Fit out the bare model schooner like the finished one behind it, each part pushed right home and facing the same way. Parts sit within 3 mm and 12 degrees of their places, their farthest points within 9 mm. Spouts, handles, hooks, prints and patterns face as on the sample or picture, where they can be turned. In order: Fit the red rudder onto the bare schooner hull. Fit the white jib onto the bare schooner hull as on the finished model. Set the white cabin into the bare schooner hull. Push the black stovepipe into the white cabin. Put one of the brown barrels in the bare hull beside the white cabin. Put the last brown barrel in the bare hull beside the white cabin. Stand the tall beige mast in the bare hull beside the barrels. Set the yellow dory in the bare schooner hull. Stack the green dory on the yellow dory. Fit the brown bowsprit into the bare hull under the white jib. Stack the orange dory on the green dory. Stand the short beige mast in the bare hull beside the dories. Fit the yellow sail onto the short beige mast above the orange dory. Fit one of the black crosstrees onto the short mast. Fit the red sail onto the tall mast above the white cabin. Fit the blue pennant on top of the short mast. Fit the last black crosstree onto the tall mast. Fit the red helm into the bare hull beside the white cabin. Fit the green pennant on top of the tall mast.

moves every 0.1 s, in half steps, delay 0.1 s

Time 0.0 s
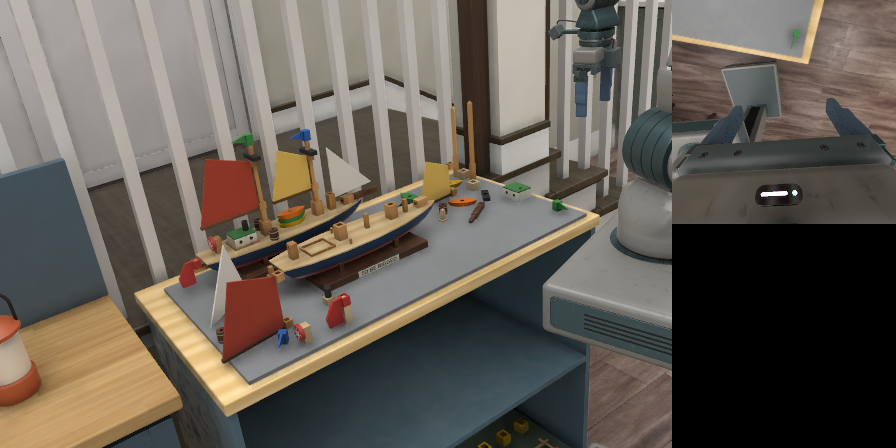C525 R623606582501600500567499574110e648508507

hold
B495500503
B484500511
B468499523
R503498496 B453499534
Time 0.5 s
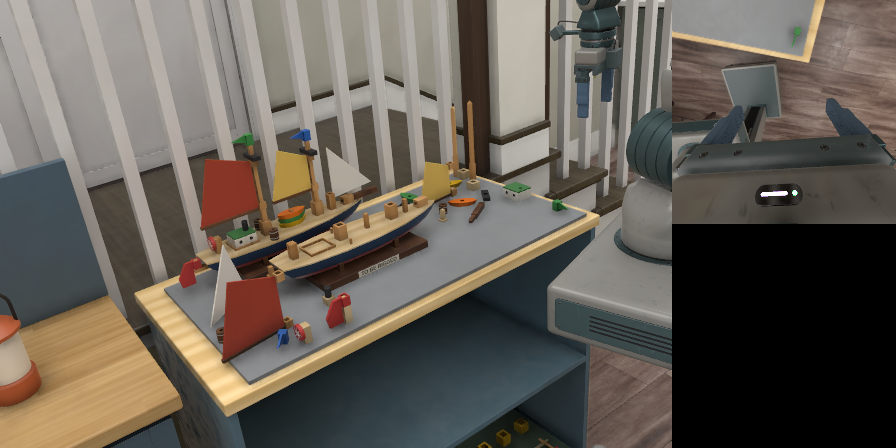C525 R624606580501600500566499575110e650508506

B443498540
B439498541
B441498541
B448498535
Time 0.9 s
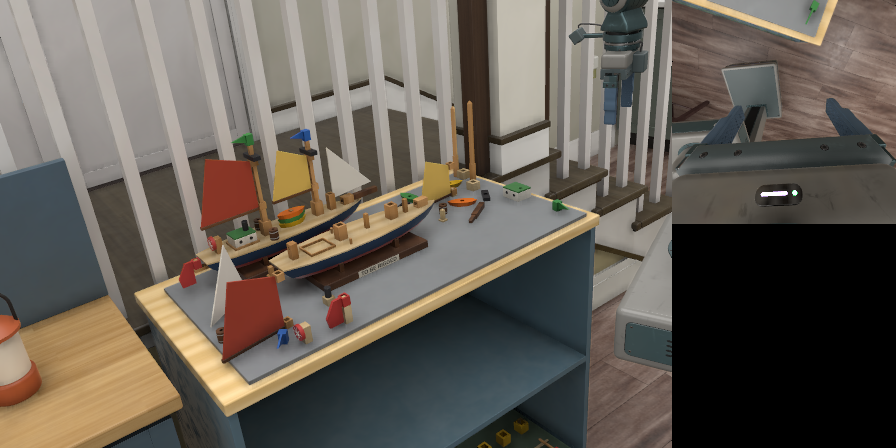C525 R631606564501600500558499582110e663508495

B461499527
B477499515
B494500507
B508500514
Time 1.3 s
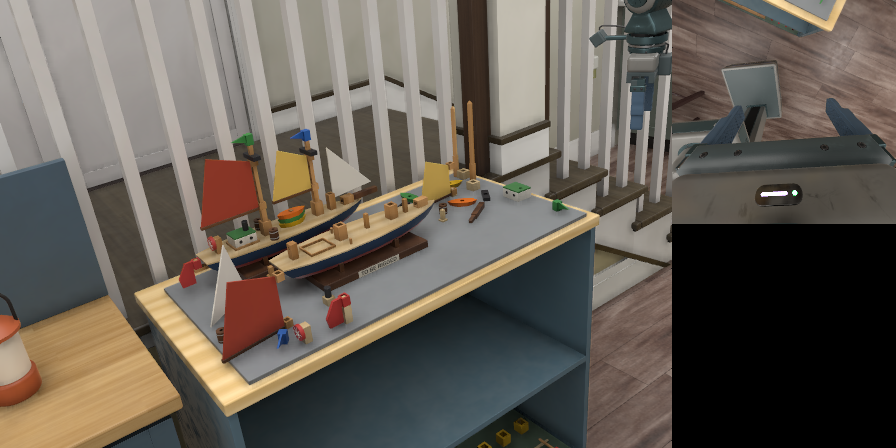C525 R636606554500600501552499585110e675508486

B520500532
B529501552
B535502566
R496500499 B539502573
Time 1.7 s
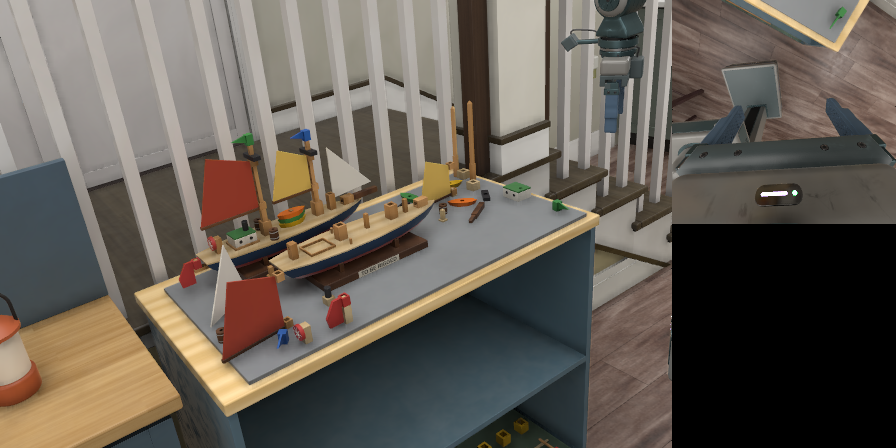C525 R620606555500600501544499590110e667508490

B539502572
B537502567
B531502558
B523501543
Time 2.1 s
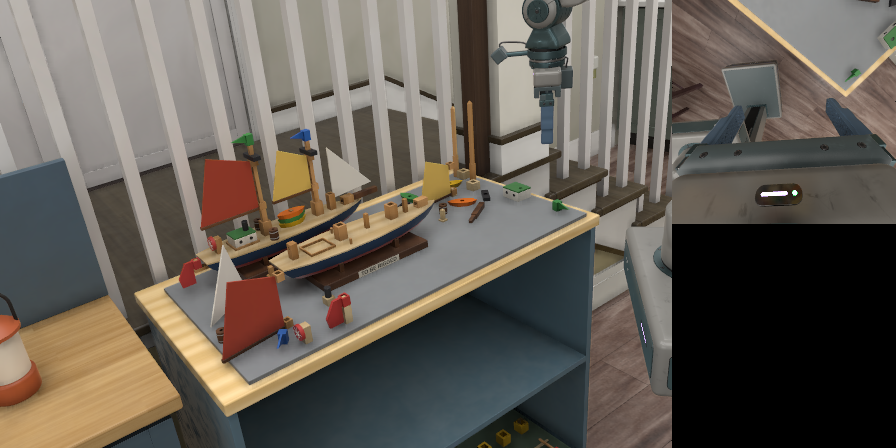C525 R587606552500600501525499597110e646508497

B512501523
R506500501 B505500503
B503500486
B508500473
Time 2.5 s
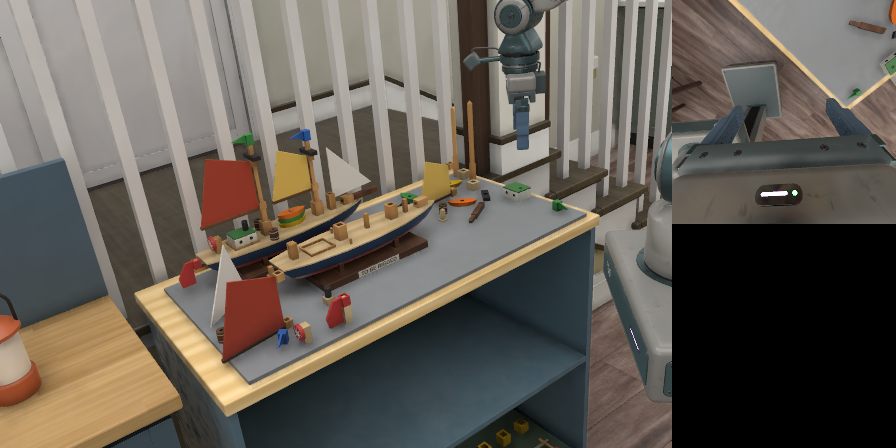C525 R577606549500600501520499598110e637508498

R498500502 B514500461
B519500451
R500500502 B522499441
B525499433
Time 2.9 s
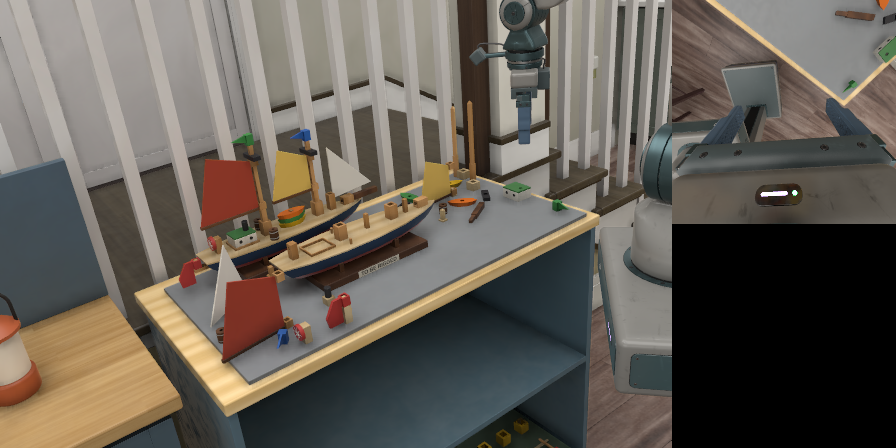C525 R582606557500600501530499595110e636508499

R502500500 B528498425
B530498421
B532498415
B533498415
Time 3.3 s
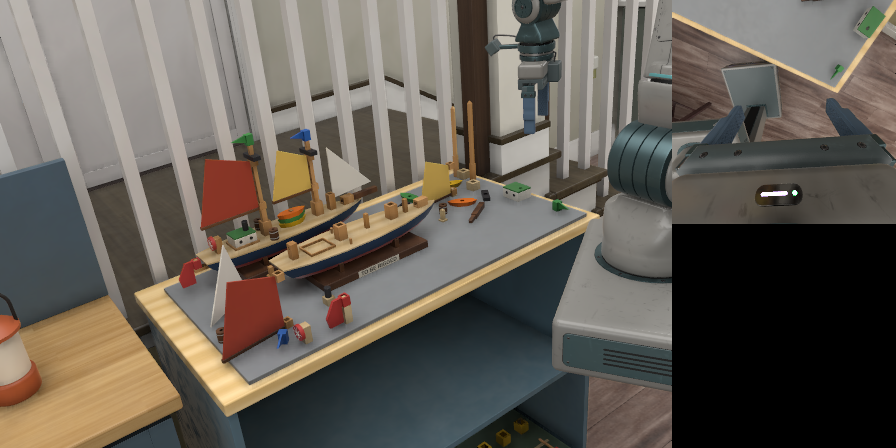C525 R591606570501600501549499587110e632508502

B533498414
B531498416
R502500500 B529498419
B527498425
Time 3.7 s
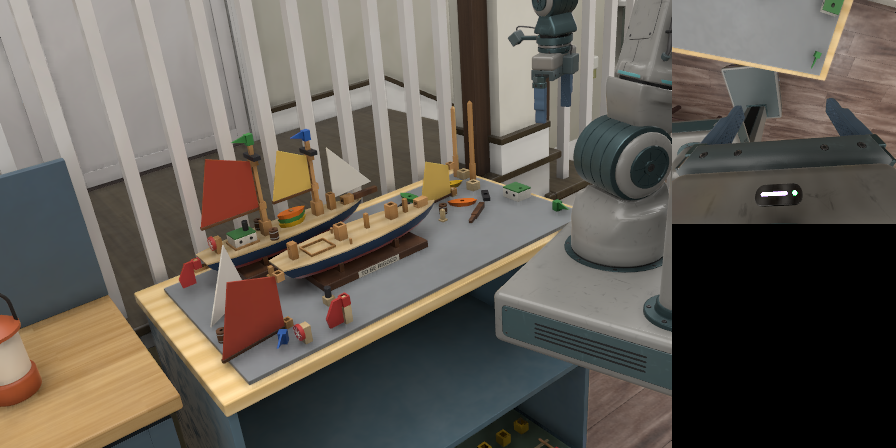C525 R604606582501600500568499573110e629508506

B525498433
B522498443
B518499454
R498500500 B514499466
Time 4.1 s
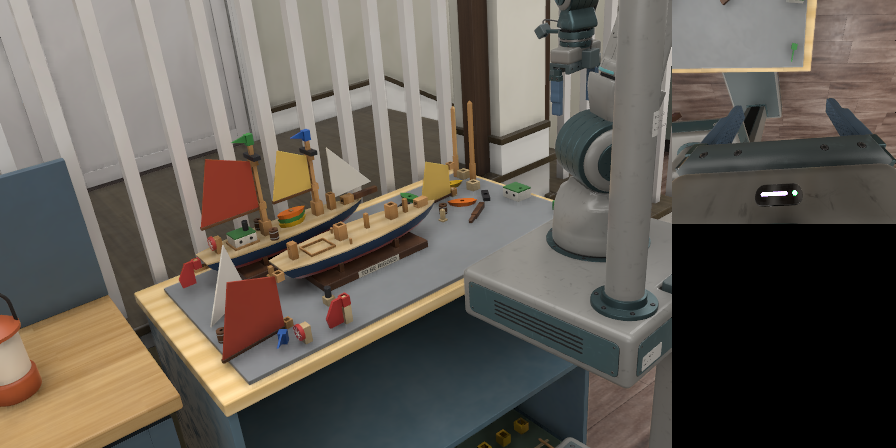C525 R617606588501600500580499560110e627508510

B509499479
B504499490
hold
hold
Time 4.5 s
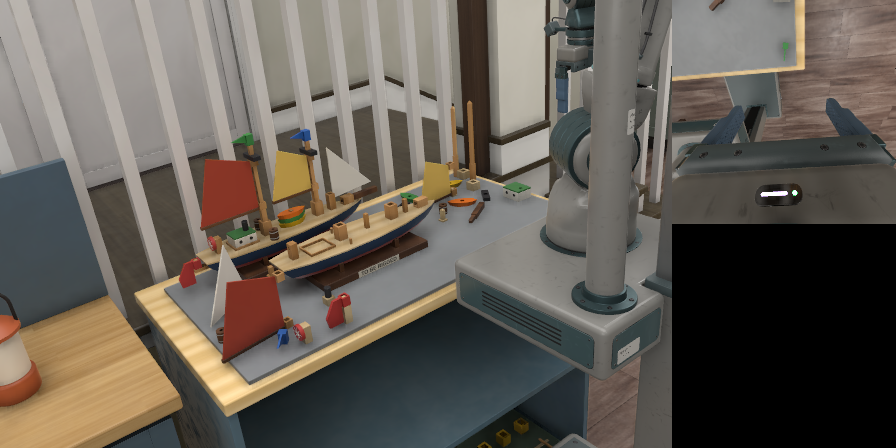C525 R620606590501600500583499555110e626508512

hold
R498500502
hold
hold
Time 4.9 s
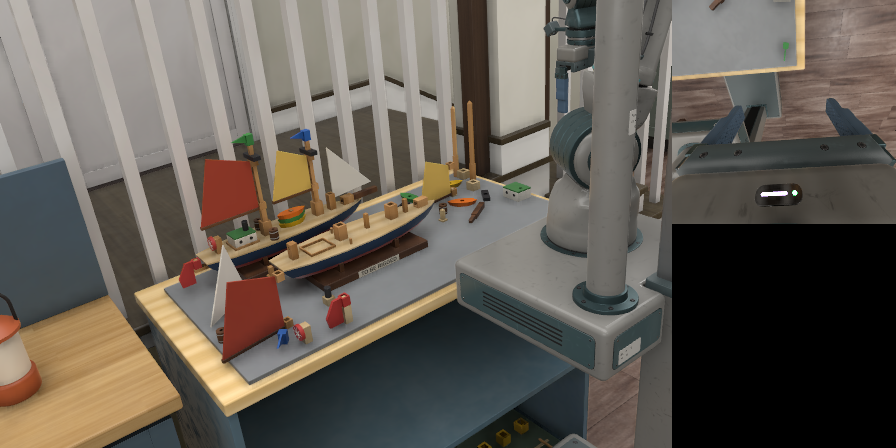C525 R620606590501600500583499555110e626508512

hold
Re488496502 B500500500
Re465488505
Re446484508
Re442484509
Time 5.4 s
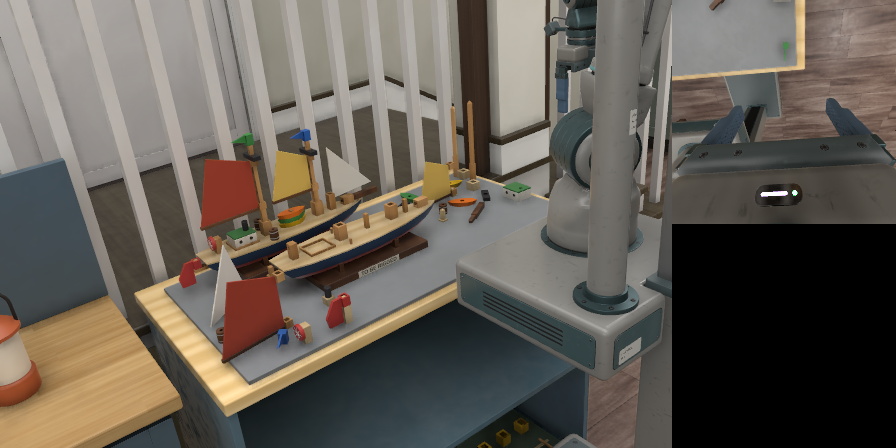C525 R620606590501600500583499555110e623507512

Re446488508
Re454492507
Re467496505
hold
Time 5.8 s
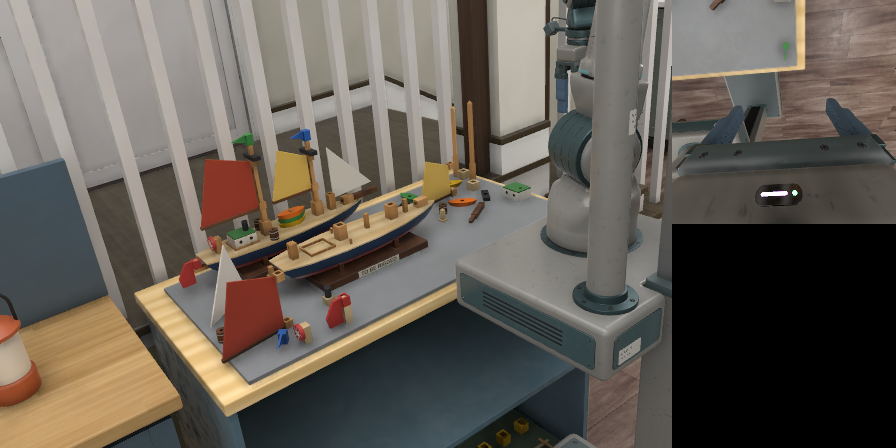C525 R620606590501600500583499555110e613504513

hold
R500498500500500500460
R496492497500498500460
R487484492500496500460
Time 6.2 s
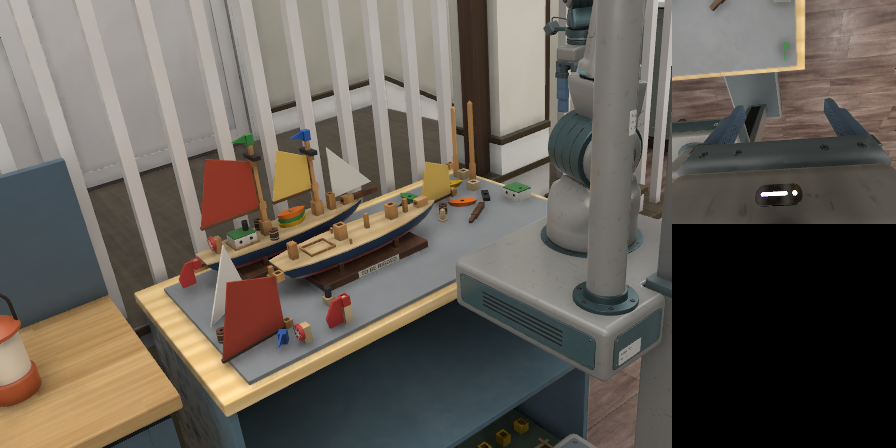C525 R620606590501600500583499555090e610504514

R467480481500494500460
R442484467500492500461
R420496455500486498500e351494471
R405506447500484498500e346506464
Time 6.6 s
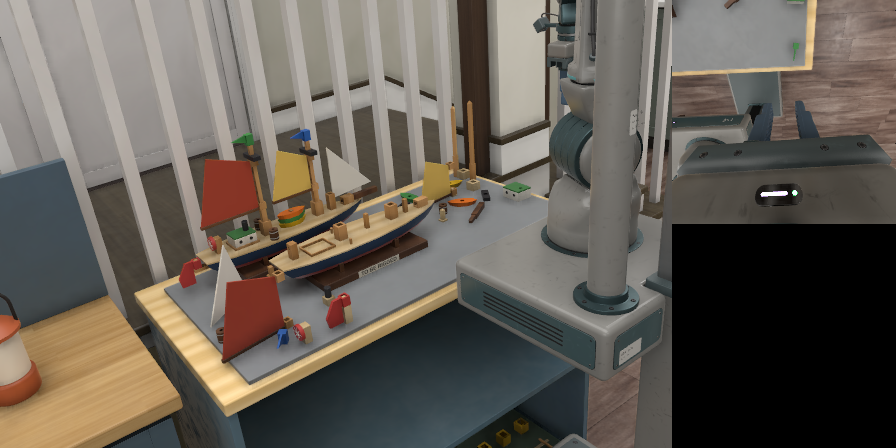C525 R612602585501600500581499559029e598502510

R399514444500480500500
R402518442500478500500
R404522443500474500500
R403524445500472500500
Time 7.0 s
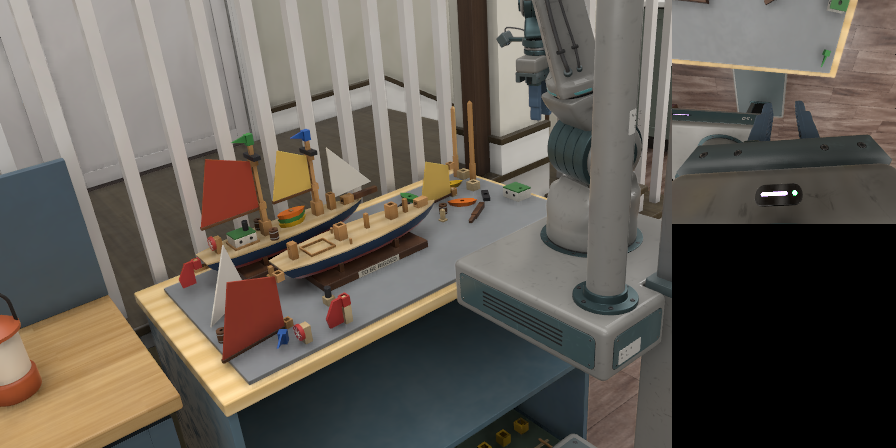C525 R592605574502600501571498570029e570505501

R403526445500470500500e462518433
R403526445500468500500
R405528445498464500500
R407530445498460500500
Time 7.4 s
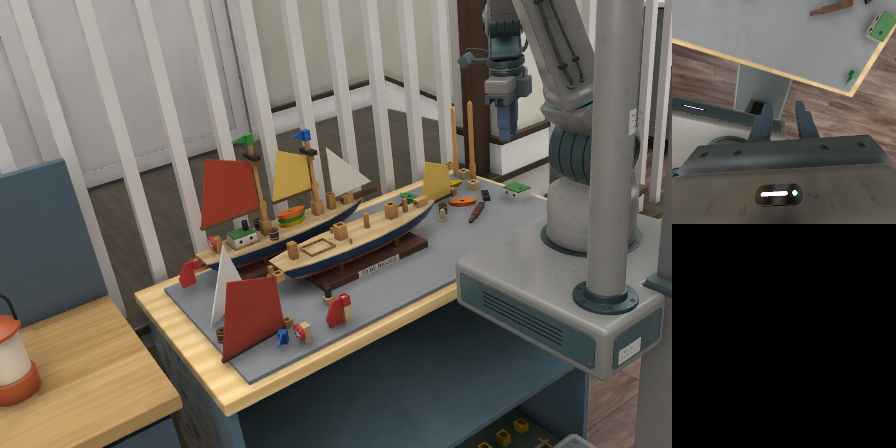C525 R572611563502600502554497584029e560509487

R409530448498460500500
R413530450500460500500
R414530452500460500500
R416532453500460500500
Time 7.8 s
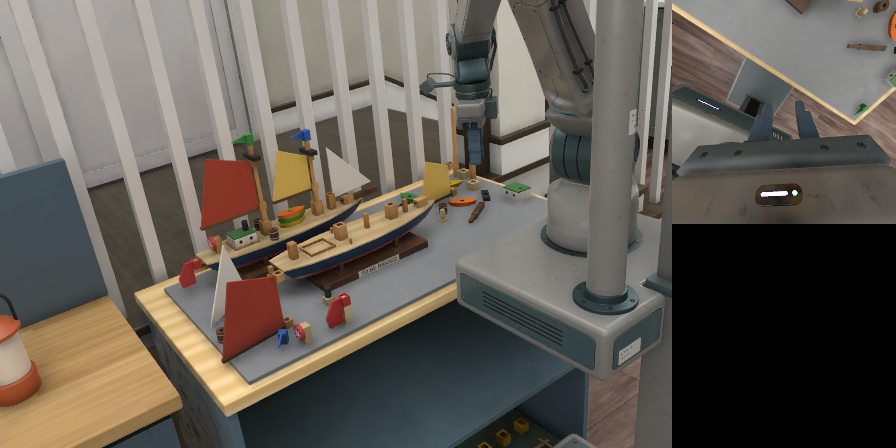C525 R554617552503600502529497596029e559511478

R416532453498460500500
R414532452498460500500
R412532452500460500500
R411536450500462502500e480510497
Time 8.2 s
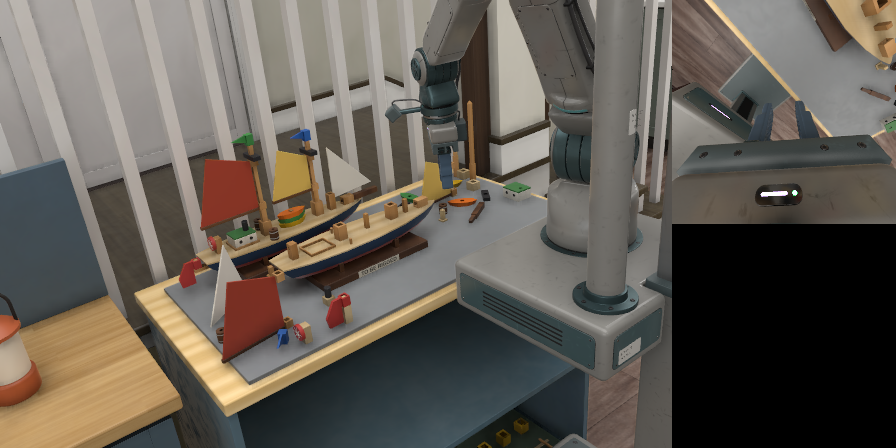C525 R537624543504600502501498600029e559512476

R409538448498462502500e466516495
R407540449498464500500
R407542449500466500500
R407544447500468500500e448536482
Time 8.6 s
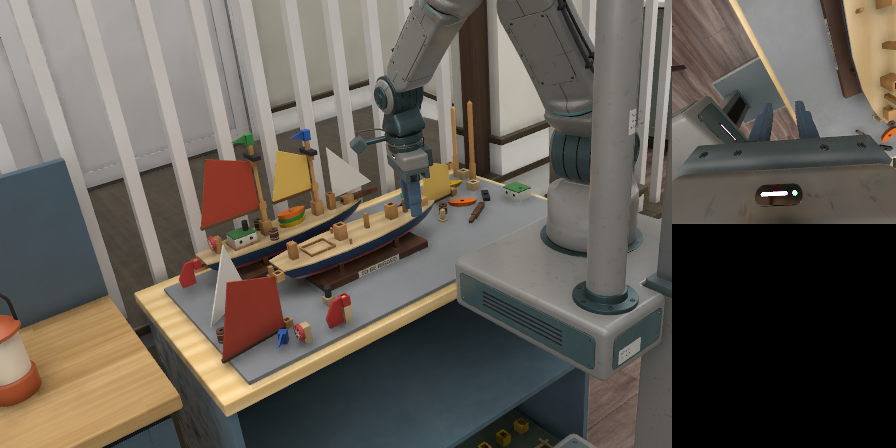C525 R519632532504600503475498597029e553515474

R407546447500472500500e445542477
R407546449498476500500e443548477
R410550452498478500500e443550477
R414552454498480502500e444552479
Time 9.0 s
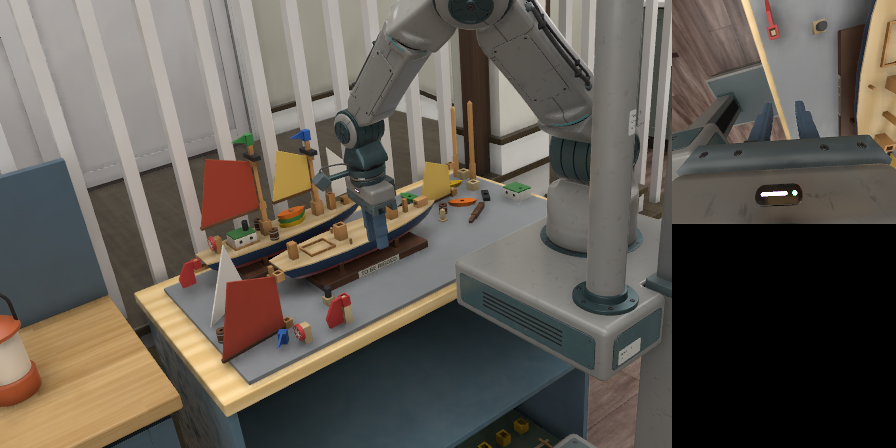C525 R500641521504600503457499590029e542523469

R423552458500484502500
R436550466500488500500
R455546477500490500500
R472542486
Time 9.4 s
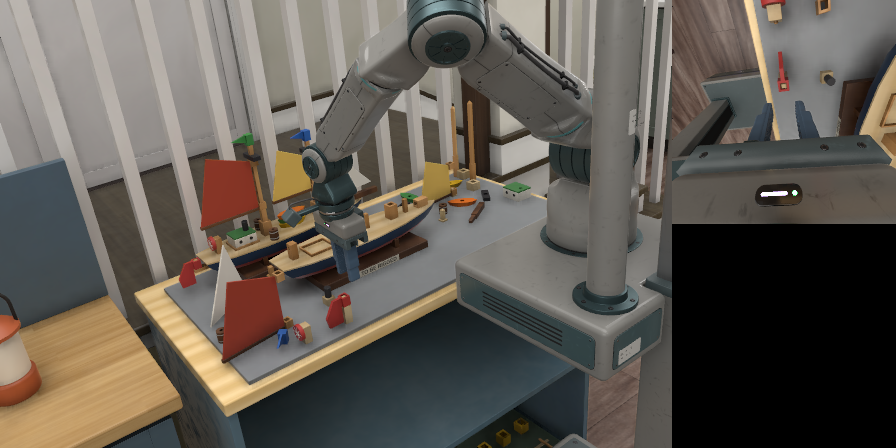C525 R486652513504600503448500585029e532534465

R487532494500496502500
R494520499
R500510500
R500502500
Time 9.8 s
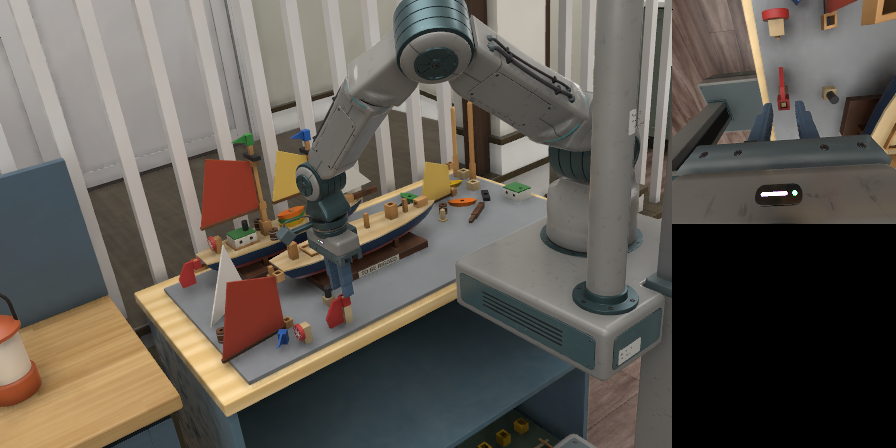C525 R483658512504600503445499584029e527538465

hold
hold
hold
R498504500
R498508498
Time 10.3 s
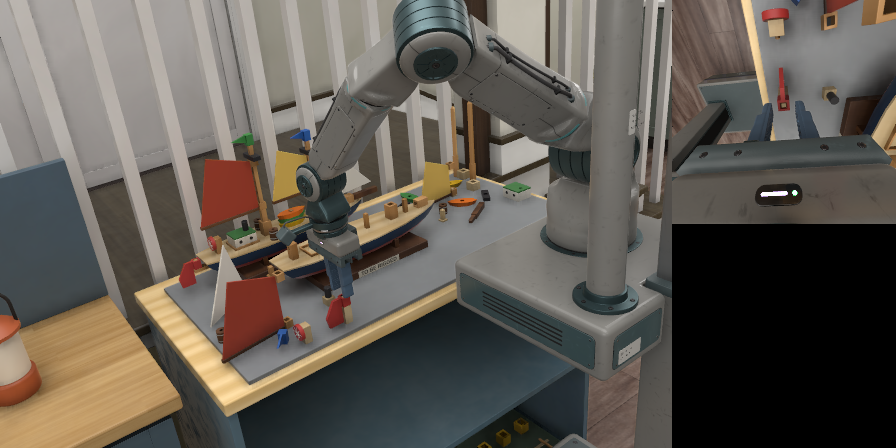C525 R483658512503600503445499584029e527538465

R498522498500500498500e486518496
R500532500e482524497
R500528500e484520500
R500514500e493508503
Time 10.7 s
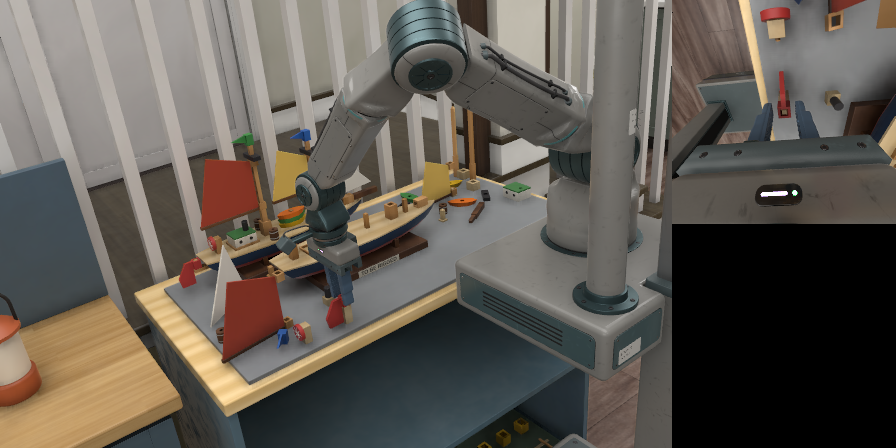C525 R483663511505600503445500584029e525541465

R500504500e498502502
Re500502500
hold
R500500500500500500471
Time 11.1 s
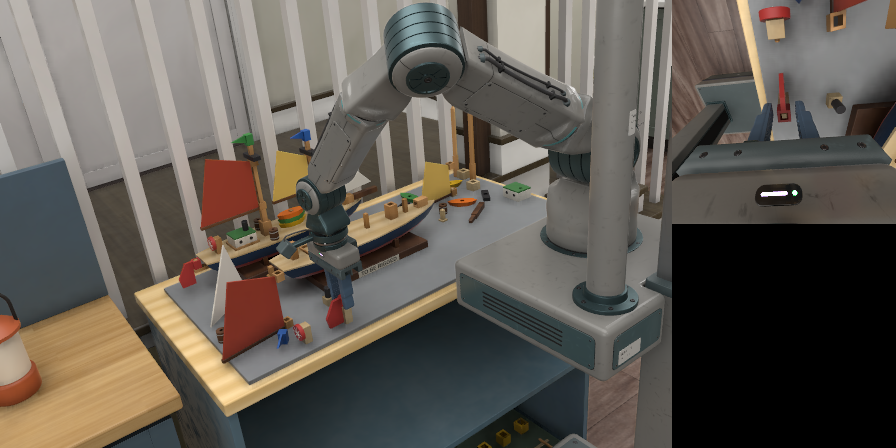C525 R482664511504600503445500584029e524543465

hold
hold
hold
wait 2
R500488502
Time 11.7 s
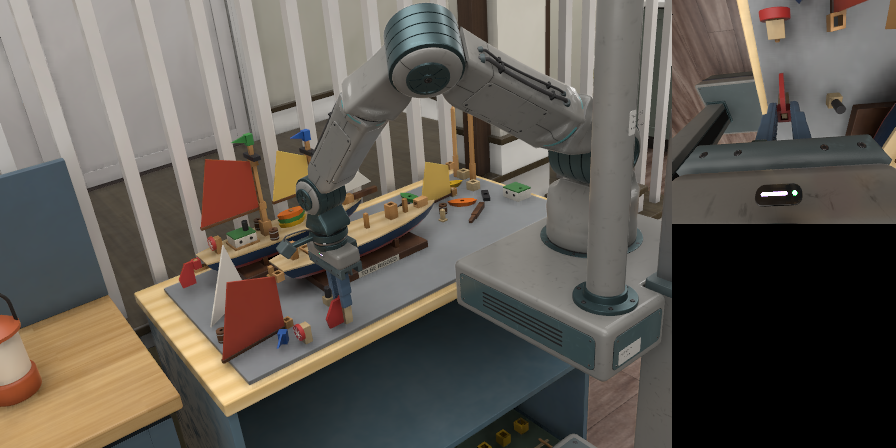C525 R482664511504600503445500584017e524543465

R500476502
R500452500
R500432502e533466493
R493418507e535464495
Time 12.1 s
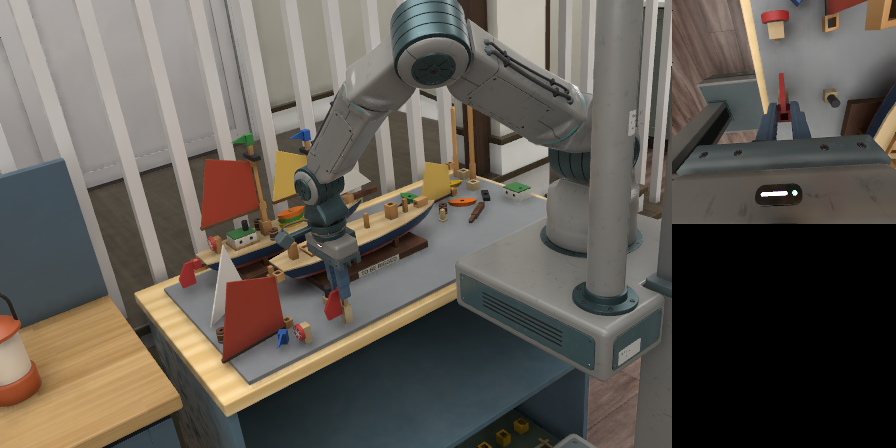C525 R482657511504600503445500584017e526540465

R481416515e526470502
R458422534e505484517
R440434551498500502500e481502531
R424448563
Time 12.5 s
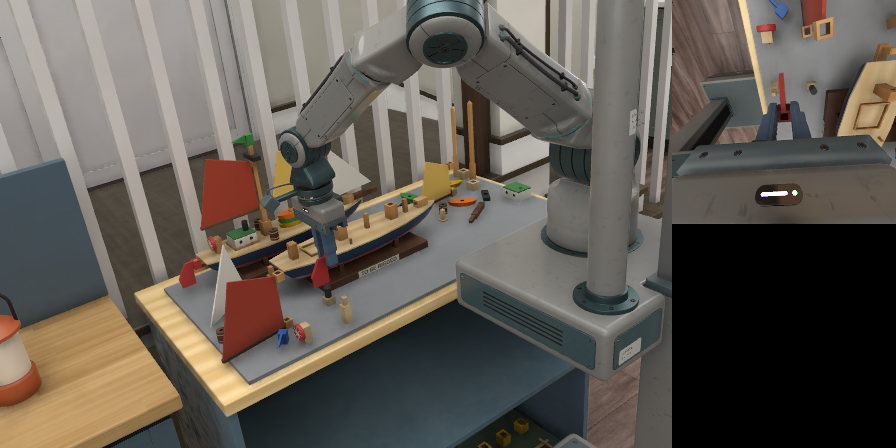C525 R477641516504600503445499584017e531534466

R417460568
R414478572500500502500
R414492572499500504500e442548560
R419516568e441560558
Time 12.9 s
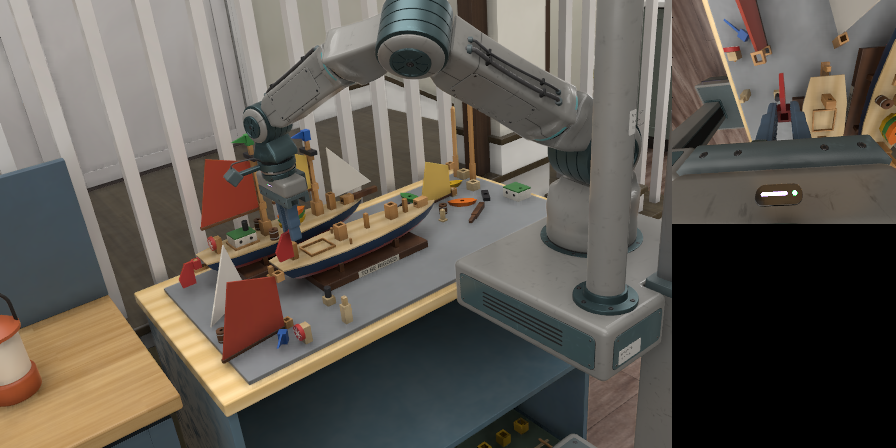C525 R460634530503600502445500584017e523539476

R426538559499500504500e443566556
R444558546e452562547
R463568531499500504500e462556535
R481564515e475542518
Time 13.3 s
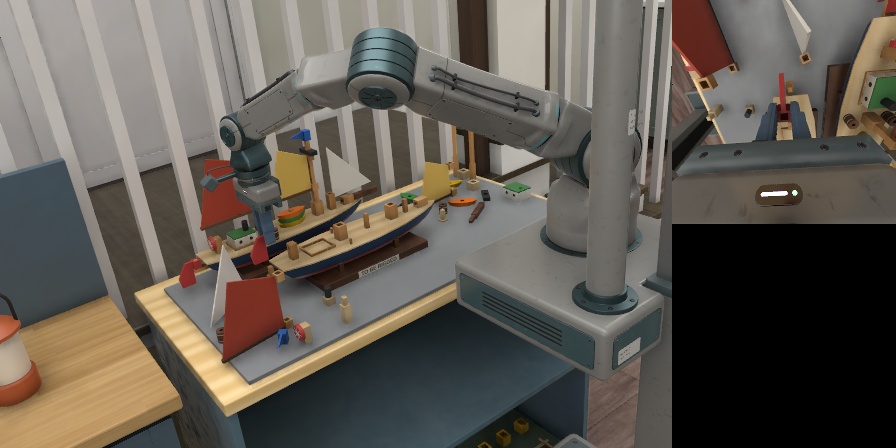C525 R447642541502600502445500584017e511551487

R491554505e484530510
R498536502e489520504
R500524500
hold
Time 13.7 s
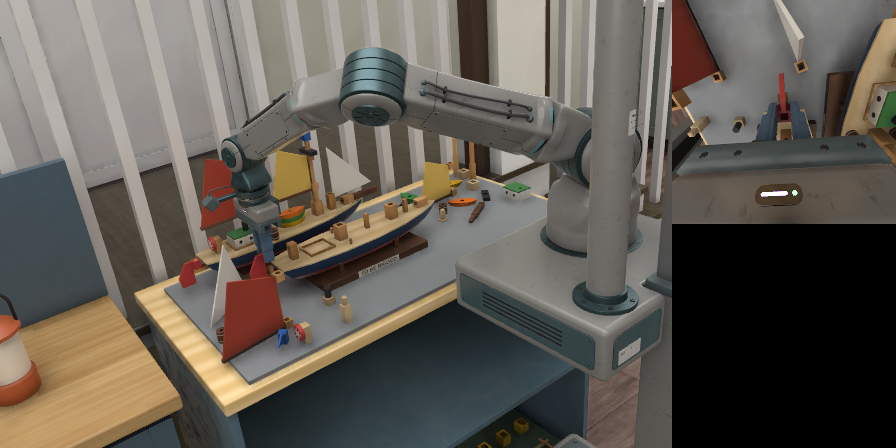C525 R445652542501600502445499584017e507558490

hold
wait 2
R500500500
R502504500498498500500
R502508498498492500500
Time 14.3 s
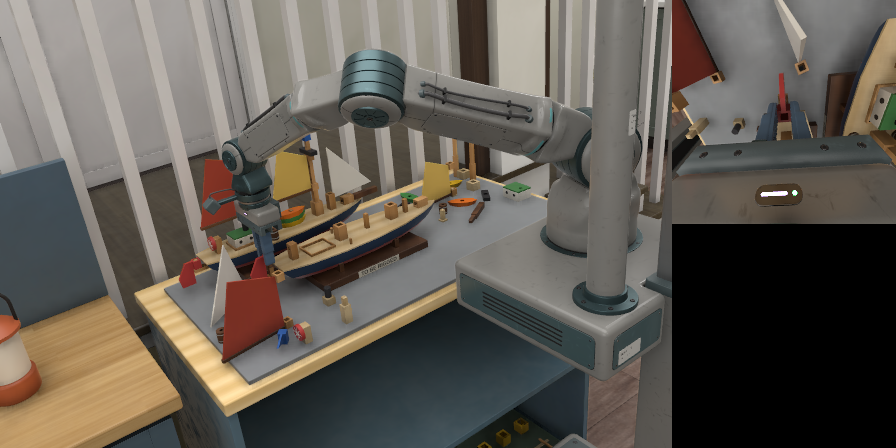C525 R445653542501600502445499584017e507559490

R502512500500490500500
R500516500
R500516500500502500500
R500510500500508500500
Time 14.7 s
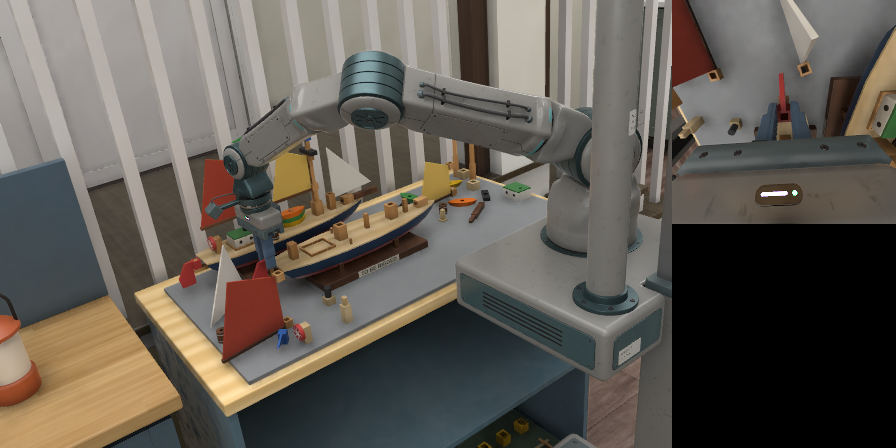C525 R445655542501600501441499581017e507559490

R500512500500510500500
hold
hold
hold
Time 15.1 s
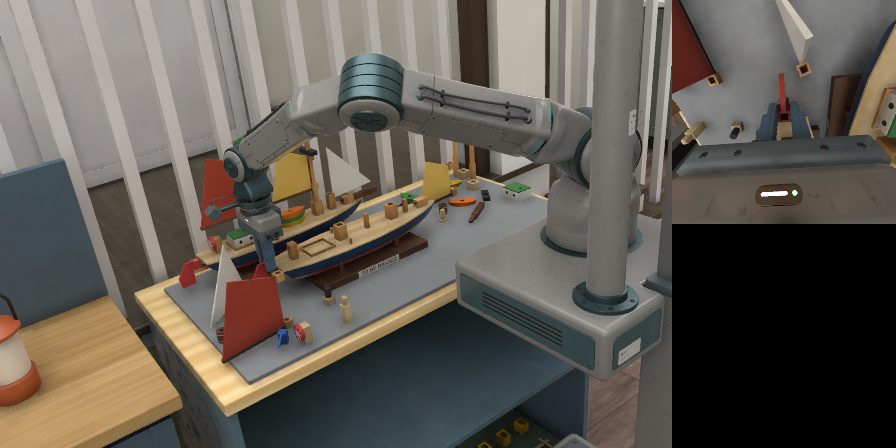C525 R445656542501600501445499584017e506560490

R500512500
R500522500500502500500
R500528500
R500528500
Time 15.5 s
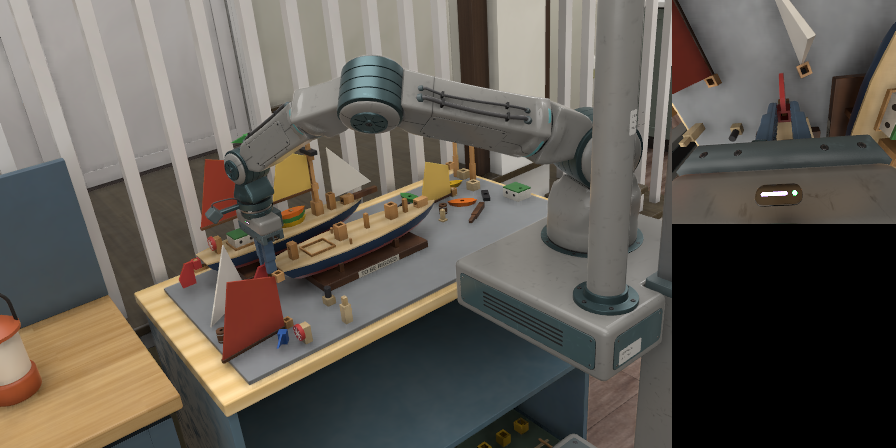C525 R445658542501600501446499584017e506561490

hold
hold
R502506500
R502502500500498498510
R502500500500498498509
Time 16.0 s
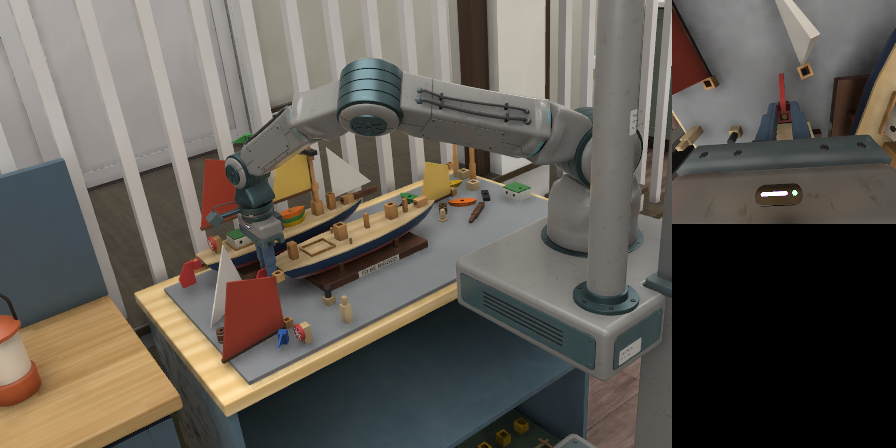C525 R445660542501600501446499584017e506562491

hold
R500498502
hold
hold
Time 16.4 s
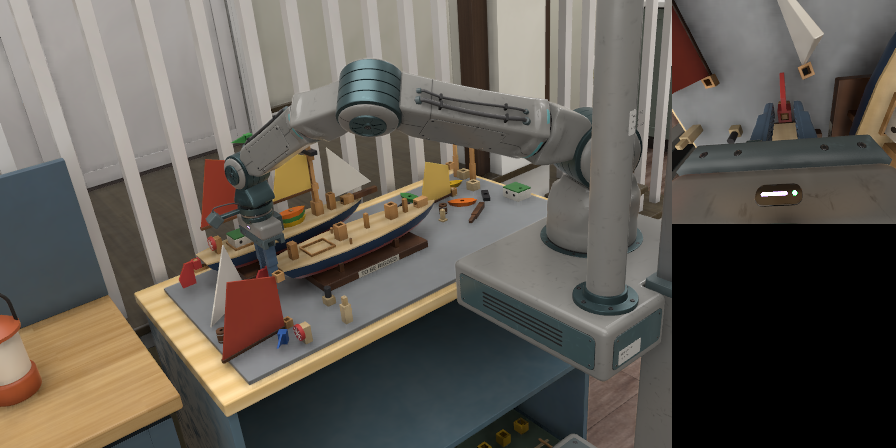C525 R445660542502600502445500584026e506562491

hold
R500488500e501498494
R500474500e503492494
R500452500e511476496
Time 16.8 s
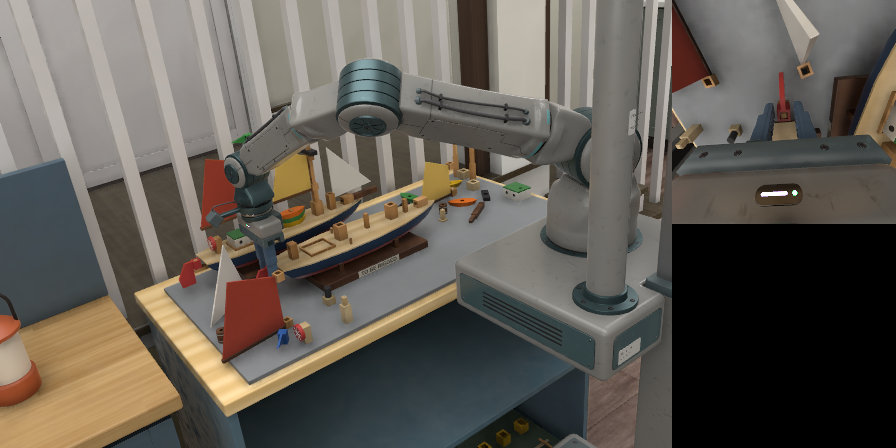C525 R445659542502600502445500584026e506562490

R498432498e515466496
R487418494500492500500e512470498
R470416487500484498500
R454430483503474496500
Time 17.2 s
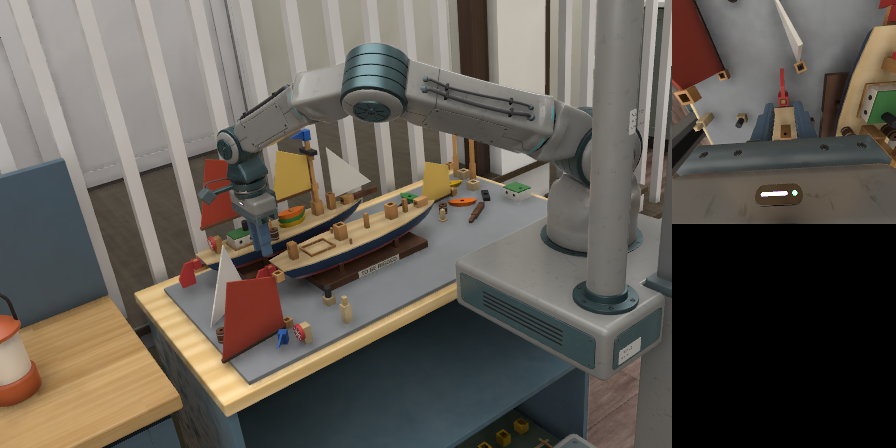C525 R444645541502600502443500582026e508557489

R446444482505468497500
R444460479503466496500
R446468480503470496497
R452484483503478496500
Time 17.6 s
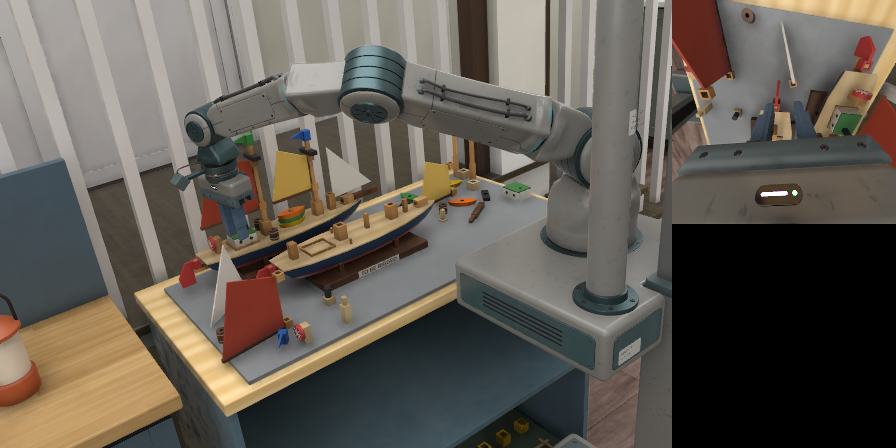C525 R433634537504600504427500568026e507558492

R458496483500484498500
R473508490500492500500
R488514496
hold
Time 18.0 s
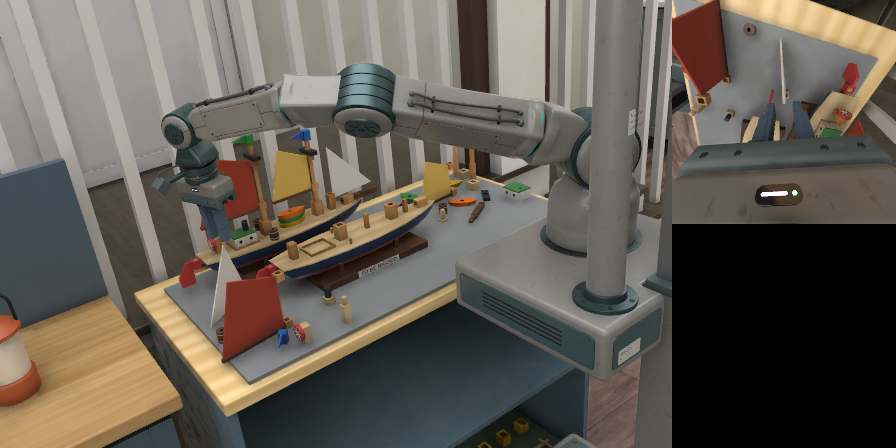C525 R426634535505600506420500561023e504565497

hold
hold
R502504502
R502510502
R502520500
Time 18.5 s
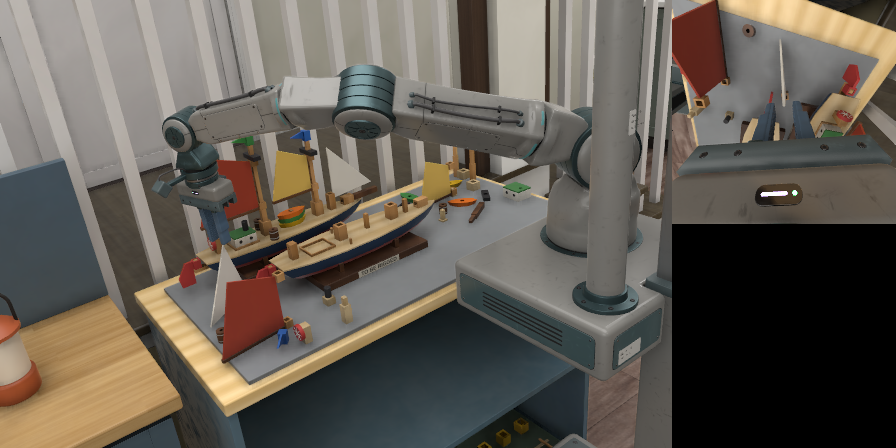C525 R426635535504600506421500561023e504565497

R500526500
R500532500e497516491
R500534502e495518495
R502534500e495516493
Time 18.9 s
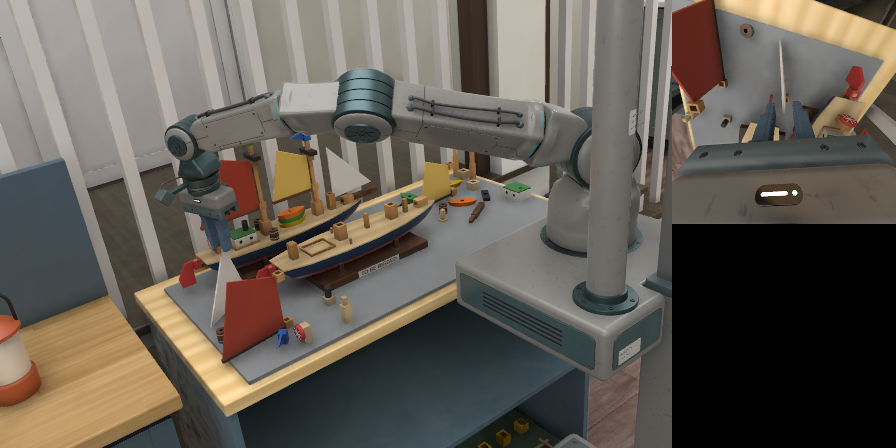C525 R426640535504600506421500561023e503567496

R500532500
R500532500
R500532500
R502522500
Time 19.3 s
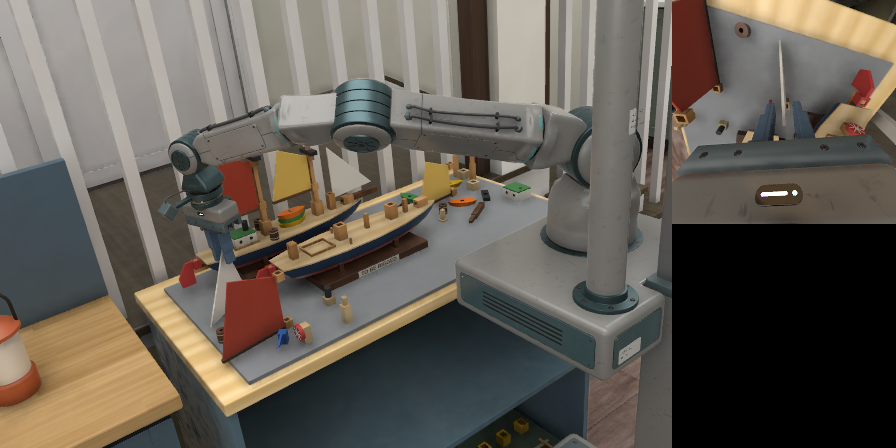C525 R426646535504600506421500561023e502571496

R502512500
hold
hold
R500500500500500500478
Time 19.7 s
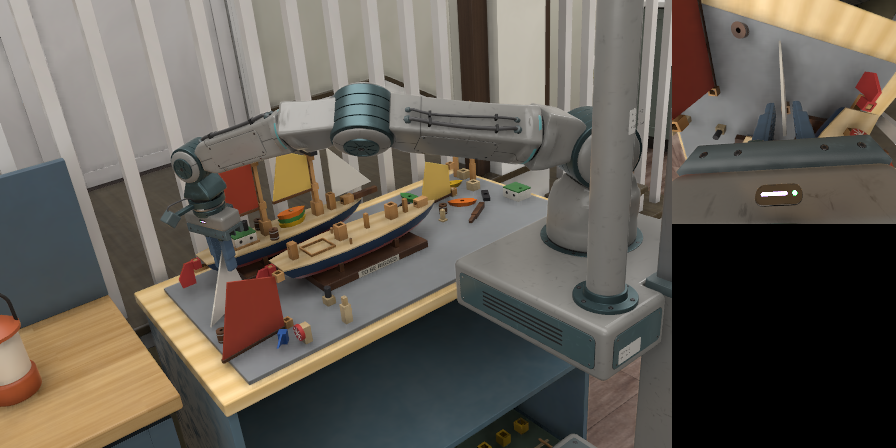C525 R426650535504600506421500561023e502572496

hold
hold
hold
hold
hold
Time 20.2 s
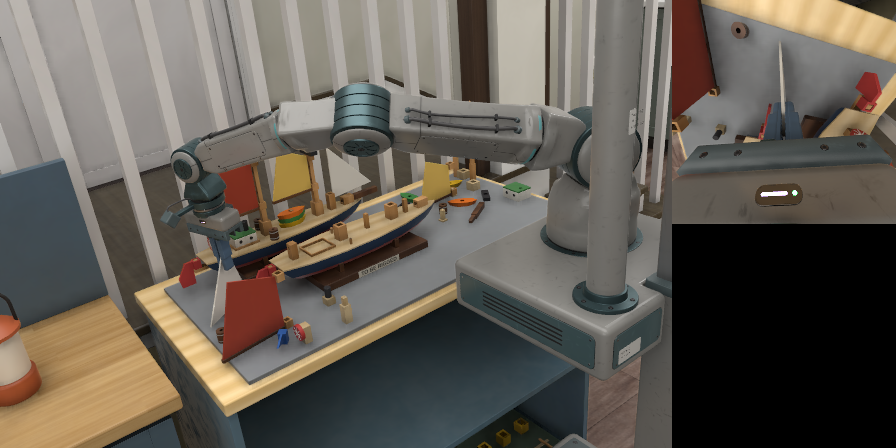C525 R426650535504600506420500561003e502572496

R500488500
R502474500500502500500
R502448502500510500500
R506426503500520500500
R509404507502528500500
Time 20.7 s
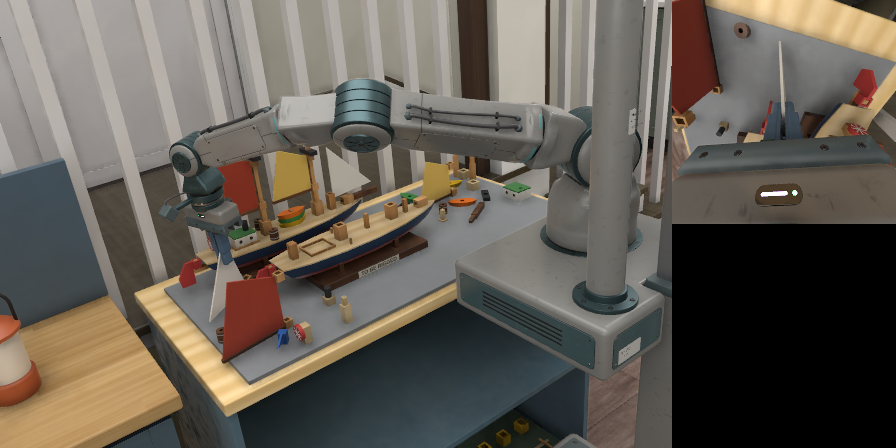C525 R426645535504600506422500563003e502569496

R515392508502534500500e519456497
R523392512502538500500e519456497
R528400514502540500500e521454497
R531412519504540501500e521456497
